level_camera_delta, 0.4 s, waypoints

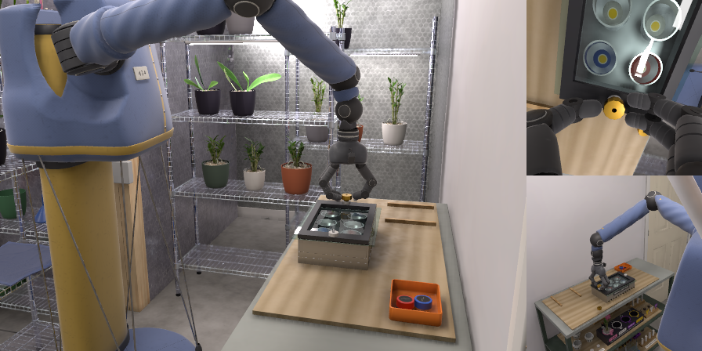R 239 447 1395, 0 100 -1, -100 0 10, 33, tips 0 -29 158, 15 26 160, -15 27 160. Base. Camera 551, 0 26 97, 100 1 0

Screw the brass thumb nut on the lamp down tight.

R500500500500500500476t500513500i500488500m500489500 B500500500
